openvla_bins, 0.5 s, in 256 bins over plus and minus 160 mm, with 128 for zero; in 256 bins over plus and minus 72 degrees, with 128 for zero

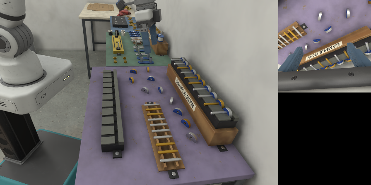R 44 -171 617, 18 85 50, 29 -53 80, 91. Camera 404, 7 -82 -57

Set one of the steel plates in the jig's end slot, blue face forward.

127 201 169 133 99 134 55
